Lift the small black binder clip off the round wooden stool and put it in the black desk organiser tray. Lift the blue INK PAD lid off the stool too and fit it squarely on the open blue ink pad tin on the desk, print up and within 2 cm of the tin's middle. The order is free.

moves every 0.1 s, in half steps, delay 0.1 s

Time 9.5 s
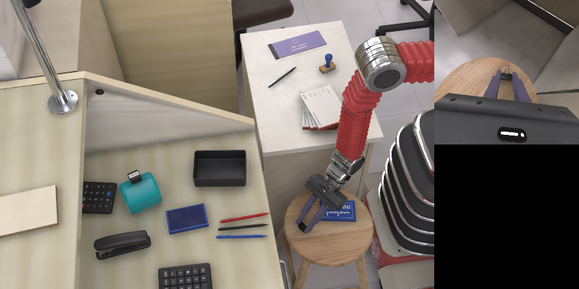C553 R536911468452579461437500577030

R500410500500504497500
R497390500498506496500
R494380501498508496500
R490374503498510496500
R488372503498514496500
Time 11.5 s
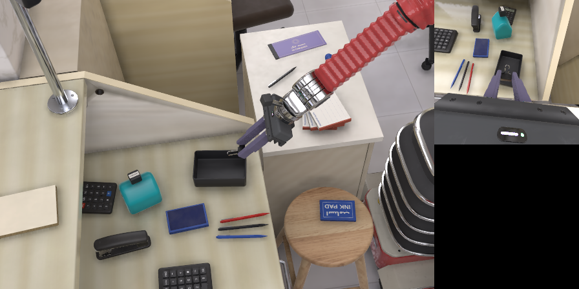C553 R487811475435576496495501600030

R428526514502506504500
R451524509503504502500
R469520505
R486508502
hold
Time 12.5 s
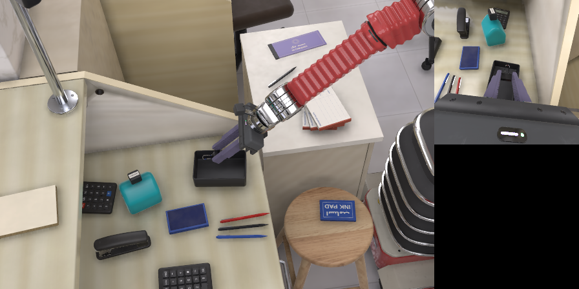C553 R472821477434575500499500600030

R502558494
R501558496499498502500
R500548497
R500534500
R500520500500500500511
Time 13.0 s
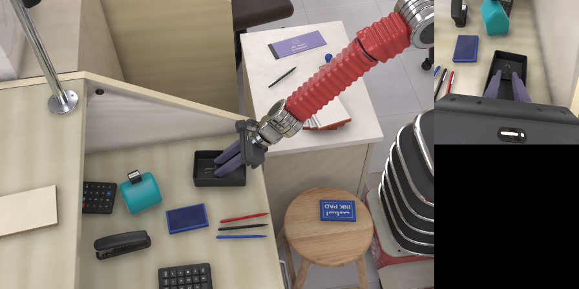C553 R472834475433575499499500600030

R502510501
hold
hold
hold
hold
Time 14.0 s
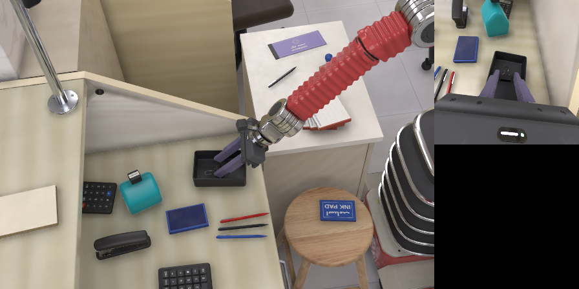C553 R473828476432573499499500600041

R551404505
R579412508498502499500
R605440509498500493500
R622470510498500489540
R629500507496498485540
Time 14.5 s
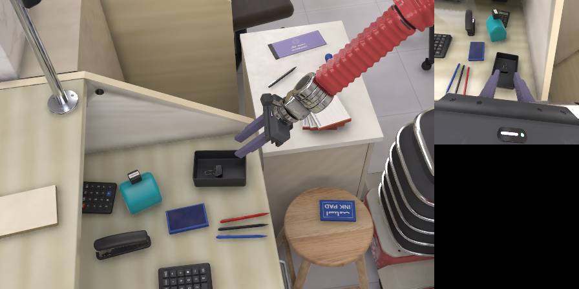C553 R491810478433574498500502600041

R630522508495494484540
R627542509495490484540
R624556506493488485540
R618570504493486485540
R612580503492484487539
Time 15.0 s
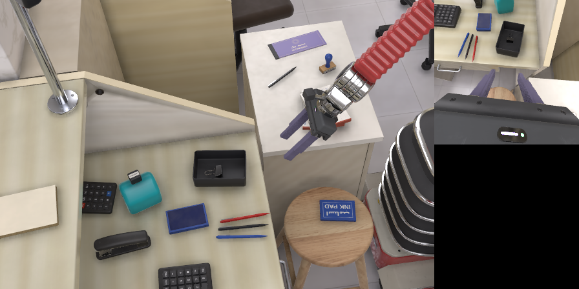C553 R527820480444582489492508599074

R605588502489484487500
R598594502488486489500
R588600502487492491500
R577604499483500493500
R565606503485510497500
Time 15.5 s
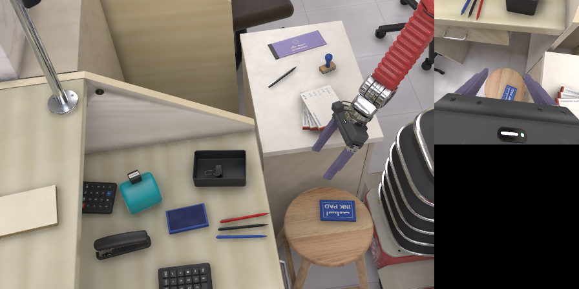C553 R549842481452585476483518597104

R555608506490516500500
R544610507499520502500
R536612509506520505500
R529612508516518509500
R523610509522514511500
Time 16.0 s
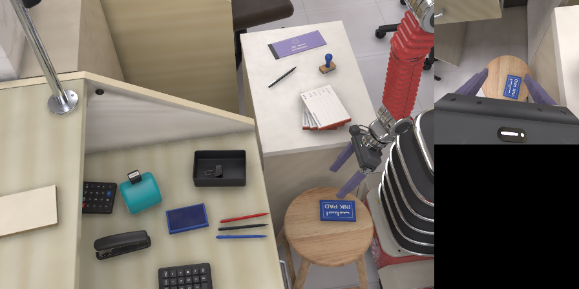C553 R562872482447583481498521598104

R516610509523512512500
R511610508523510512500
R506600505519506511500
R503582502513504509500
R500560500508504506500
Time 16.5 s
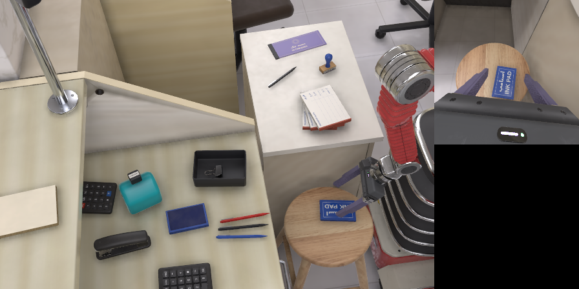C553 R565901485438579502505502600104

R501542498
R500524500502502501500
hold
hold
R500498497
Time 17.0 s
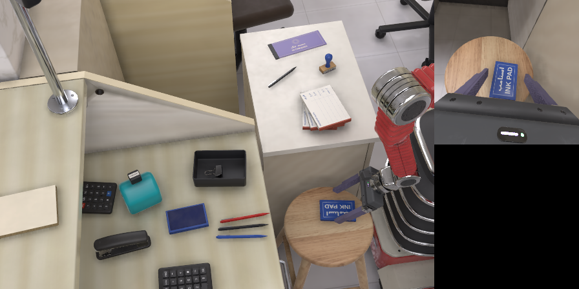C553 R565909485437577505507499600104

R498512496
R495524496499500502500
R497526498
R498518499
R500510500
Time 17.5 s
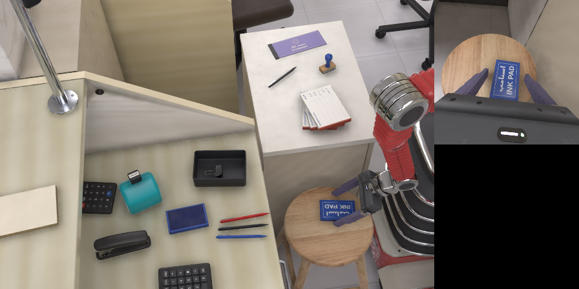C553 R564914484436577505507500600104

hold
hold
R500498500500500500460
R500498500500500500460
R500498500500500500460
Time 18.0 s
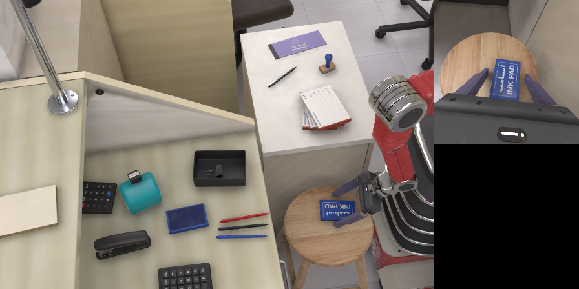C553 R564915484436577505507500600104

hold
R500498500500500500460
R500498500500500500460
R500498500500500500460
R500498500500500500490
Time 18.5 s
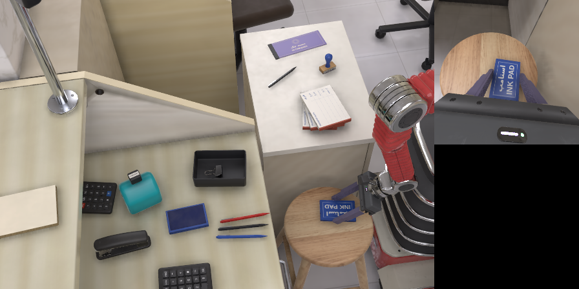C553 R564915484436577505507500600075

R500498500500500500490
R500498500500500500490
hold
hold
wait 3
R501482496
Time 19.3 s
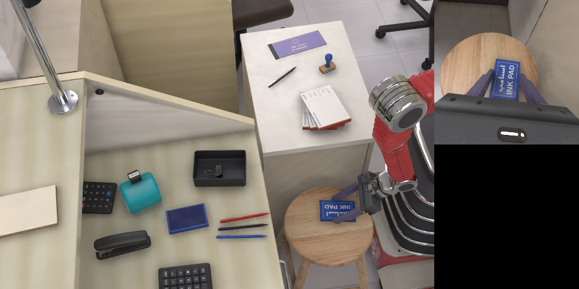C553 R564915484436577505507500600075

R501462491
R502438484498498499500
R501420478
R496400472497496498500
R494388468497494498500
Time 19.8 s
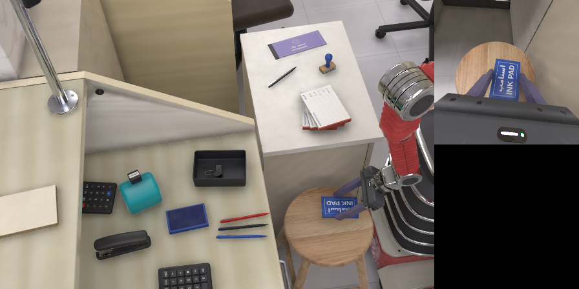C553 R564898479437578502505501600075

R489384465494494498500
R484384464493494500500
R477384463490492500500
R472384464490490500500
R464388464490488500500
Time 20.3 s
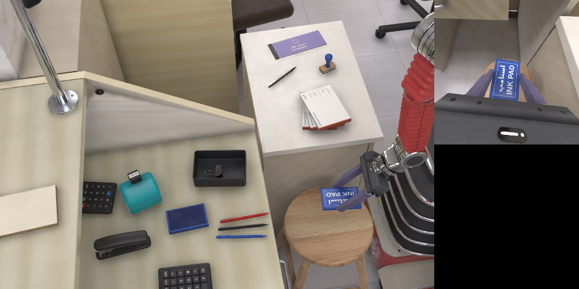C553 R559867470438578492498508600075

R458390462492486501500
R448394462493486500500
R440398464494486501500
R432404465496486502500
R424410465499486502500
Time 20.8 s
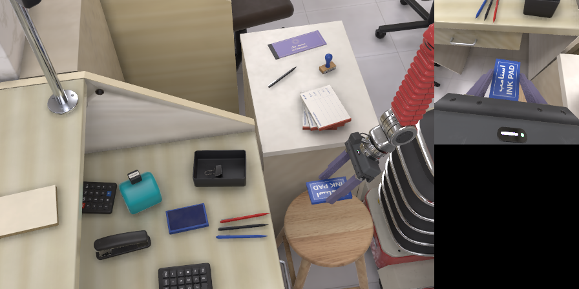C553 R547843461439577481487514598075

R416418466502488501500
R408426467502492501500
R401438470502494501500
R397448472503496500500
R391458473
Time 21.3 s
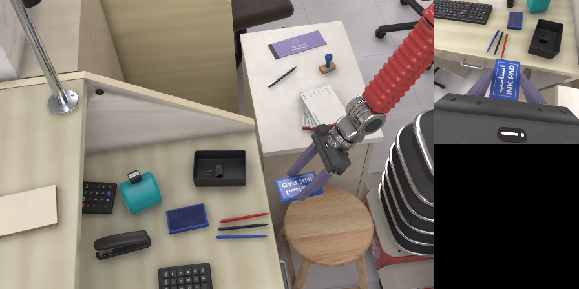C553 R523824452441577477479512597075

R387466475503500500500
R385476478504500498500
R385482478504500498500
R384492480504500501500
R383500481505500504500
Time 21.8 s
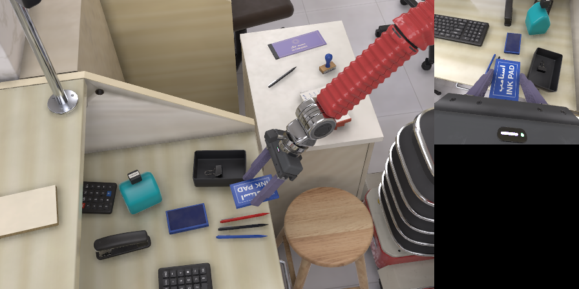C553 R489818445443580480478509597075

R381510483505502504500
R383516481505502506500
R390524481506500509500
R400528484505500511500
R416530486503502510500
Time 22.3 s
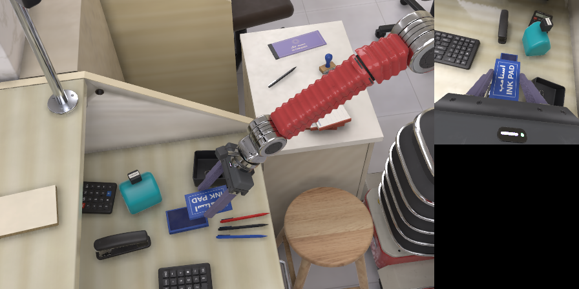C553 R462822441440579484479503598075

R436528486502502507500
R457524488502502504500
R473516493500502503500
R488508496
R497500498
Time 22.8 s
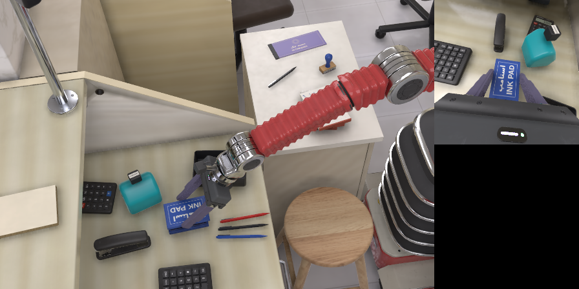C553 R449829438437577487480501598075

hold
hold
R498504503497500498500
R495510506496500495500
R496514505493498492500
R500510500493498492500
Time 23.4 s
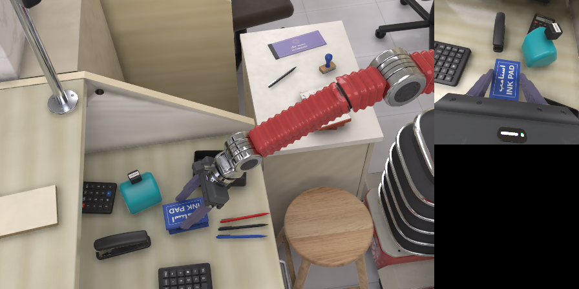C553 R448831438439578486481502598075

R501512498
R501510498
R503506500
R503502500
R505498496
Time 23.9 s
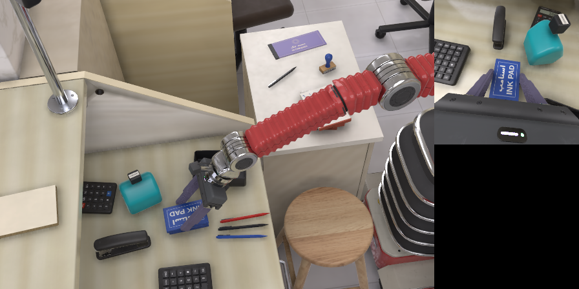C553 R448834438441579483480506598075

R508500496
R507500498502500504500
R503502500505500506500
R501504498507500508500
R501504498507500508500
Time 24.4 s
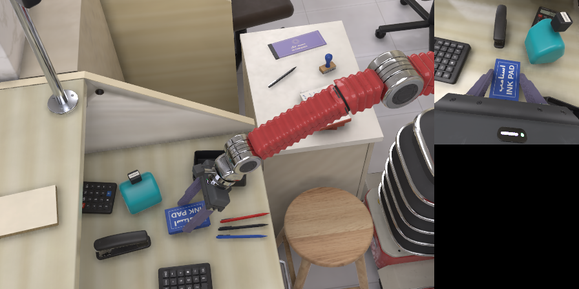C553 R449835438439578485480503598075

hold
R502500501
hold
hold
R500500500500500500519
hold
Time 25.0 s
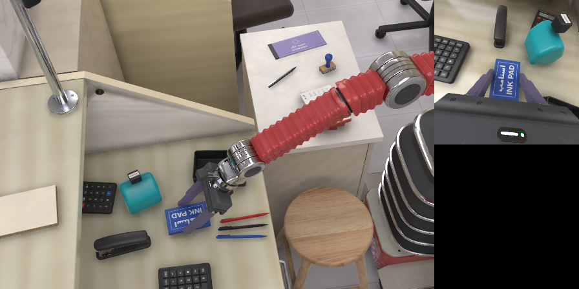C553 R449836437437577487480500598075

hold
hold
hold
hold
hold
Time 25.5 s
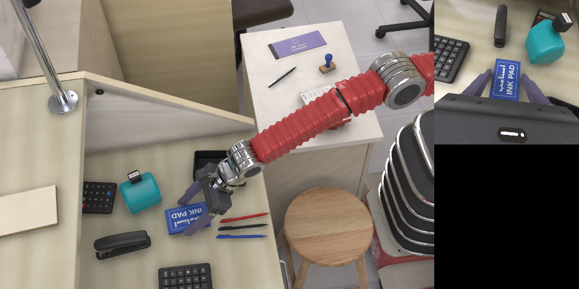C553 R449836437437577487480500598094

hold
R502490501
R506478502
R512464504
R522450504
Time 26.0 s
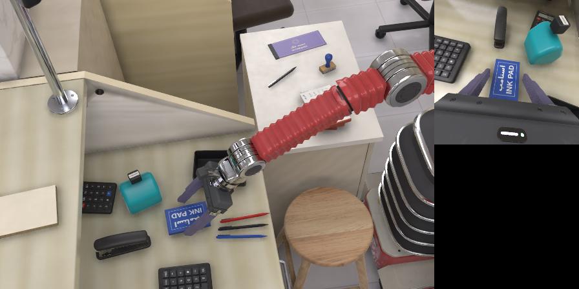C553 R450834438437577487480500598094

R537442507
R550436509
R555444513
R552456511
R543470509
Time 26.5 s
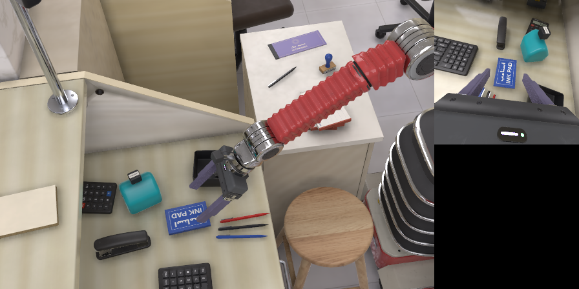C553 R462819440437576487480500598094

R531478505
R518488503
hold
hold
R502498501
